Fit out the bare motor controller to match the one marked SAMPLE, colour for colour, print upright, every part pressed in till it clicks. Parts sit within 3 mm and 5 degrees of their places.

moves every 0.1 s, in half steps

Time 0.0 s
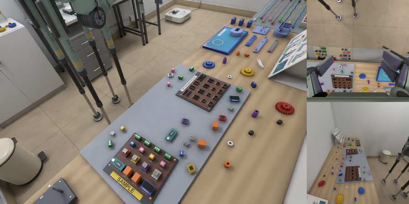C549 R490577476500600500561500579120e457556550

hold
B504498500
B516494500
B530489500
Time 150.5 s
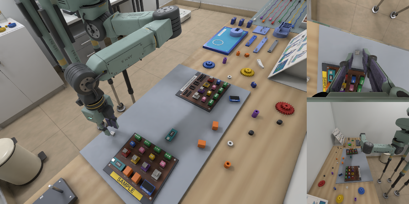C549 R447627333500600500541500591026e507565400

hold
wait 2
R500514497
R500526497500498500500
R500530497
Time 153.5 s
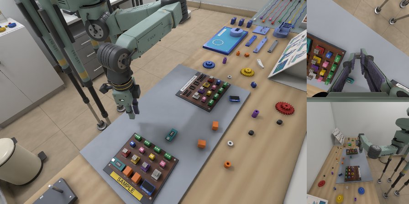C549 R469622345500600499514501599014e516561425

R592502550503468500500
R593500552503466500500
R593500552501466499500
R592500550501468499500
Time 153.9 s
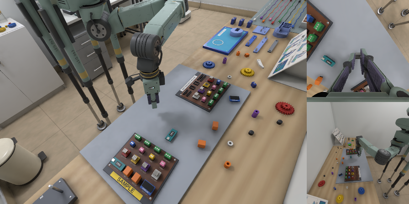C549 R490621356499600500488500599013e519562444

R593500552500468500500
R593500552500466500500
R595500553501466499500
R589500550501468499500
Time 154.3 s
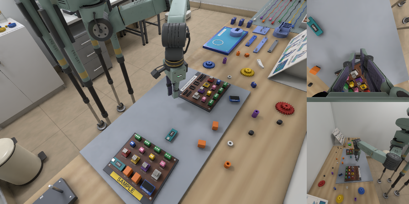C549 R511621368499600500463500593013e518562459

R591502552501466499500
R593502552501466499500
R593500552499466499500
R591500552499468499500
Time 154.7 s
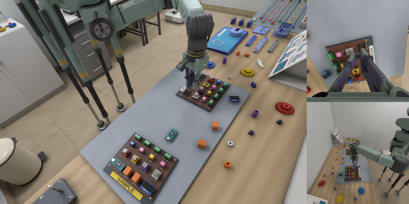C549 R533622381499600500438500579013e515563469

R588500549501470499500
R567506536501476499500
R547510527501482499500
R525512515500490497500
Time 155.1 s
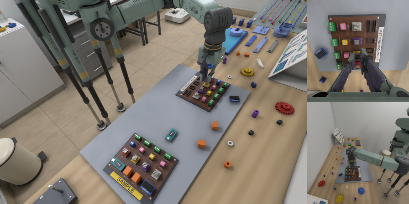C549 R549623390499600500425499566013e515564473

R508510503
R501506499
hold
hold
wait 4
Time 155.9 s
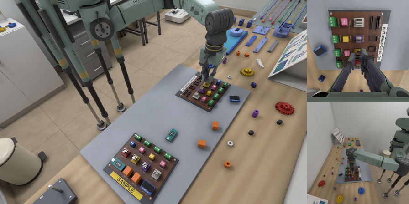C549 R550624390500600500424500565013e515564473

R500508503507500502500
R498514504516500502500
R499516501518500502500
R499514499517500500500
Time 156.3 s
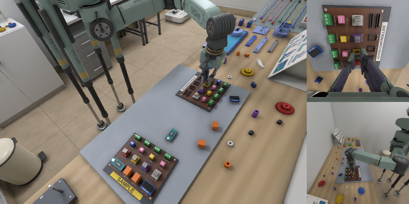C549 R550626391499600507424495564013e516563468

R500512500
R500510500503500500500
hold
R500504494
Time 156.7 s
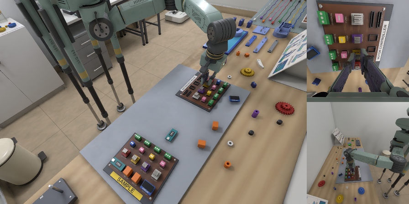C549 R549628391499599513424490564013e517563466

R502504493
R500504492
R500506497493500498500
R500508500484500498500
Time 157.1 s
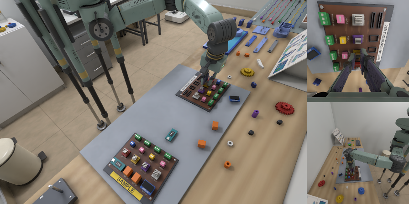C549 R550628390499599514424490564013e517563466

R500510503480500500500e492524544
R498516504482500498500e490526545
R500522503489500500500e495524527
R499528501
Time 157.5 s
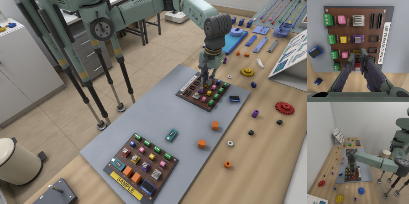C549 R550628391500600500424500565013e515567474

R499530501
R499526501
R499512501500500500500
R499504501
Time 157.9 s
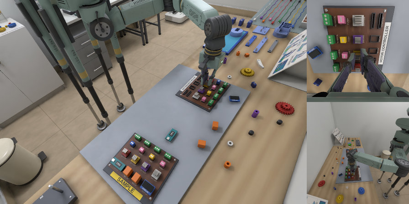C549 R550629391500600500424500565013e515567474

R499502501
hold
hold
R500498500
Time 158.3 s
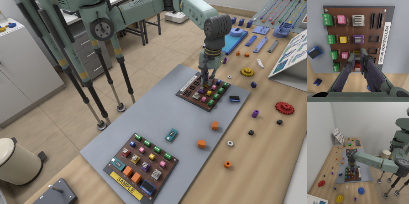C549 R549629391500600500424500564013e515567474

R500496500
hold
hold
hold
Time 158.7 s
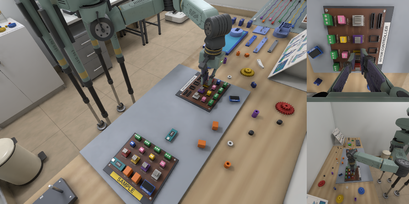C549 R549629391500600500424500564013e515567474

R500492500
R500484500
R500482500
R500482500
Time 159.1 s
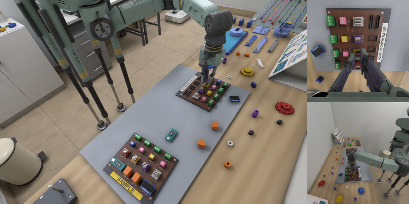C549 R549625391500600500424500565013e515566474

R500488500
hold
hold
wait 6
R496494504
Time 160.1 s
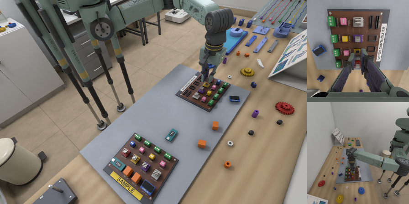C549 R549624391500600500424500564013e514565474

R488488511
R471486528
R452488543
R435494556
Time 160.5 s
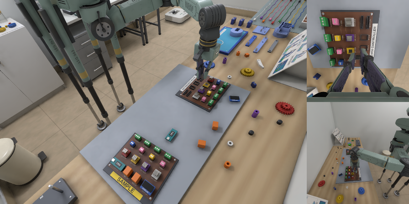C549 R543622396501600500424501564013e511563481

R426502565
R425514566
R428528563
R444536548
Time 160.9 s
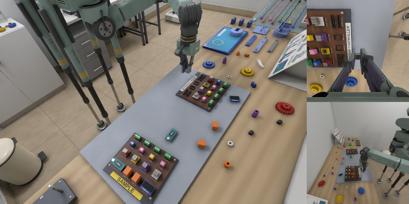C549 R527625410501600500424501565013e502564497

R462538533
R480532516
R493524507
R499512501
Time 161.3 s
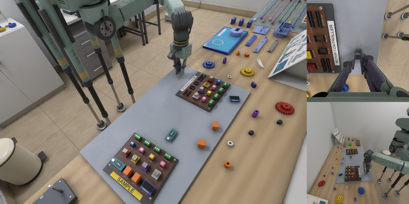C549 R521632415500600500424500565013e499567502

hold
hold
hold
R500502500
R500506500
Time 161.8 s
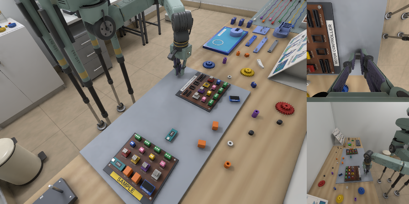C549 R521632415500600500424500565013e499567502

R500508500
R500506500
R500506500
R500508500
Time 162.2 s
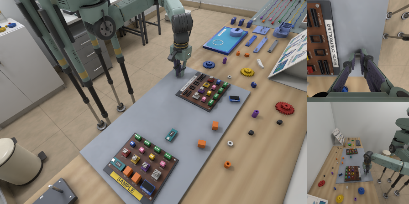C549 R522634415500600500424500565013e499568502

R500508500
R500506500
hold
R500500500
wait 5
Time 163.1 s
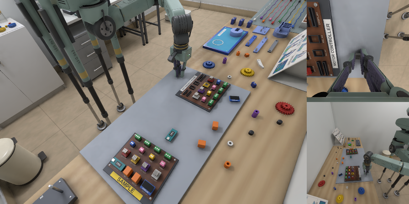C549 R522635415500600500424500565013e499568502

R500500500500500500513
hold
hold
hold
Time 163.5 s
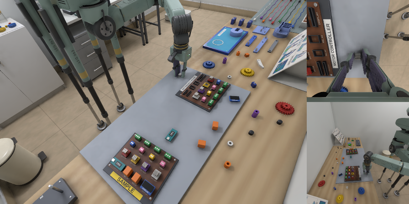C549 R522635415500600500424500565026e499568502

hold
R500496500
R500490500
R500484500
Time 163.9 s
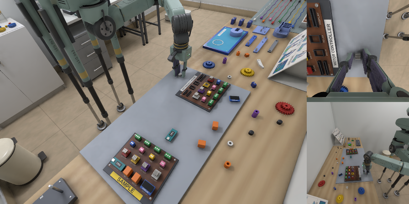C549 R522634415500600500424500565026e499568502

R500480500
R501478501
R500478500
R500480500
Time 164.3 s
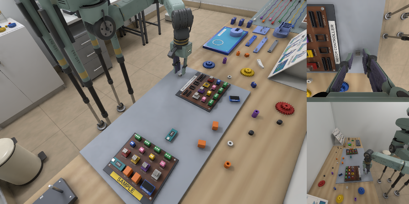C549 R522630415500600500424500564026e499565502

R500488500
R500494500
hold
hold
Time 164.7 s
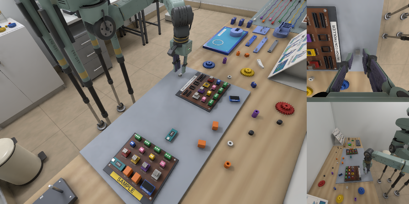C549 R522627415500600500424500564026e498564502

hold
hold
R500512500
R500526500
R500530500
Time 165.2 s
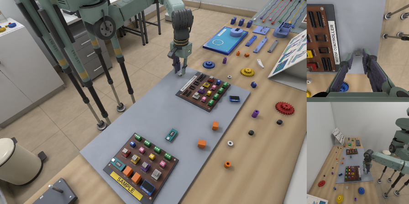C549 R522630415500600500424500565026e499566502

R500526500
R499516499
R500508500
hold
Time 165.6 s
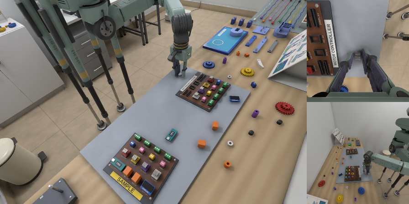C549 R522634415500600500424500565026e499567502

hold
R500500500500500500480
hold
hold
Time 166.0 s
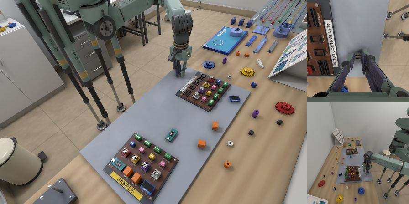C549 R522634415500600500424500565015e499568502

hold
hold
hold
hold
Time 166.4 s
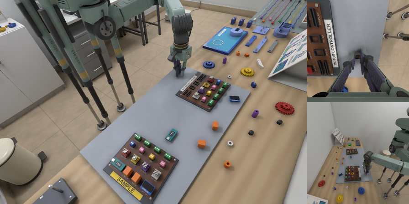C549 R522634415500600500424500565013e499568502

hold
hold
hold
R501488499
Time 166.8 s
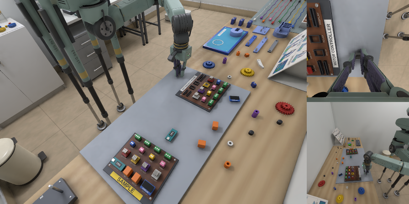C549 R522634415500600500424500565013e499568502

R506474494
R522462482
R539456466
R559458446
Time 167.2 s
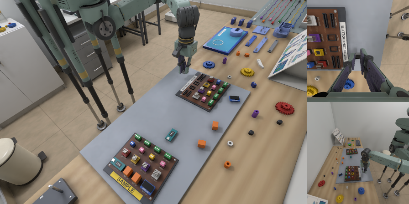C549 R528625409500600500424500565013e502564497

R575466434
R581482431
R577496433
R562506446
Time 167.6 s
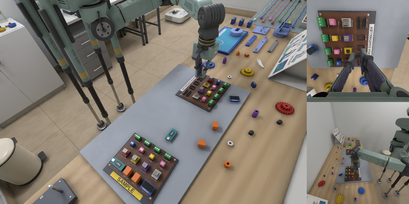C549 R543622396499600501424499565013e512562480

R546512462
R525514479
R507512493
R500508500
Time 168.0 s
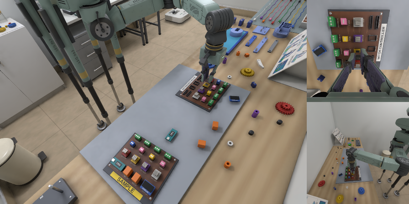C549 R549624391500600500424500565013e514564473

hold
hold
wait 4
R500508500507500502500
R501514499516498502500
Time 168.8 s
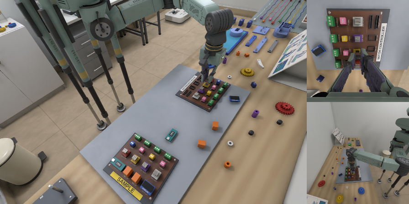C549 R549625391500600502424498565013e515564473

R501514499518498502500
R500512500517500500500
R500512500
R500510500503500500500
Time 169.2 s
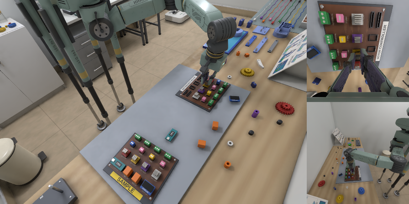C549 R550628391499599513423491563013e516563466

R500506497
R500504494
R502504493
R502504493
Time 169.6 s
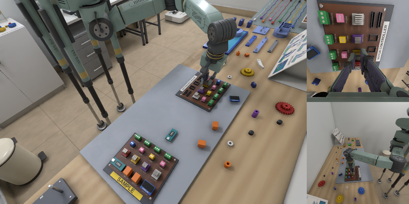C549 R550628390499599514423490563013e517563465

R500506497493500498500
R500508500484500498500
R500508503480500500500
R500514506483500500500
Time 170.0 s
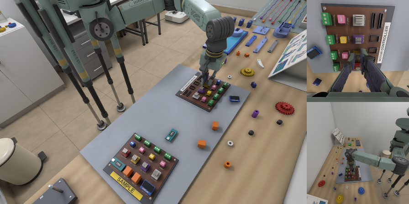C549 R550629390499600505423496564013e516565470

R498520504489500500500
R500526503
hold
hold
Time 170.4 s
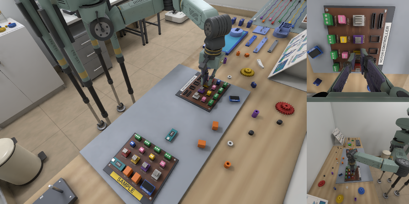C549 R550629391500600499423501564013e515567474

R500514500
R500504500
R499502501
hold
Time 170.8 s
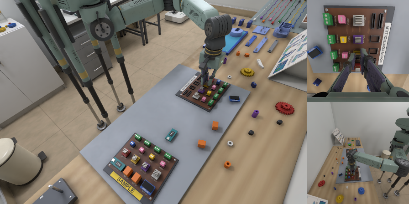C549 R550629391500600500423500564013e515567474

hold
R500502500500500500510
R500502500500500500506
hold
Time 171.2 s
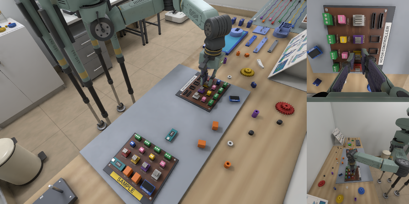C549 R550629391500600500423500564019e515567474

hold
R500494500
R500486500
R494476494500500500517
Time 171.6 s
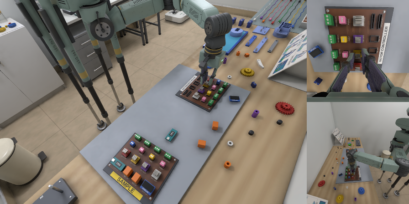C549 R549627391500600500423500564019e515566474

R485472481
R471474458
R456486437
R445494425501498501500
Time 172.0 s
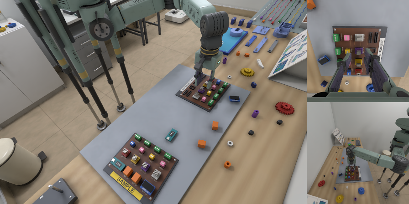C549 R542623380500600500423500564036e516563468

R441498418
R440500416500498500500
R440502416
R440500416500498500500
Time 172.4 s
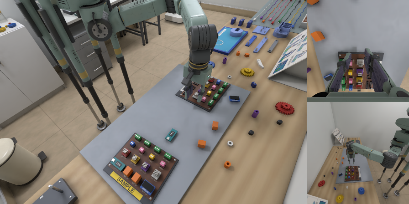C549 R529623362500600500422500563036e518562453

R438500415
R438500415499498499500
R441500418
R441498418499498501500
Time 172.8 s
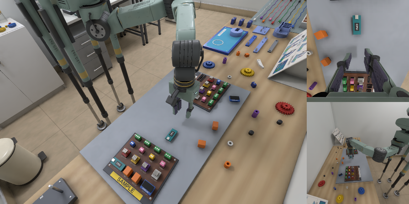C549 R515623343500600500421500561036e518561435

R444500421
R451502431500498500500
R462506448499498499500
R481508471
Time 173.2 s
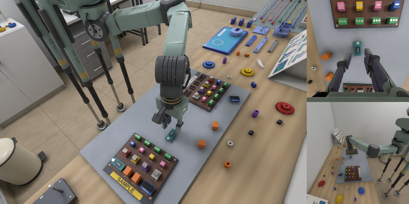C549 R506624329500600501420500560036e515561419

R492508488
hold
R500502500
hold
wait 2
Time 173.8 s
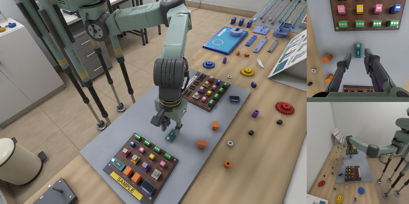C549 R505624328500600500420500560036e515562418

hold
R499510501
R497520500
R499528501
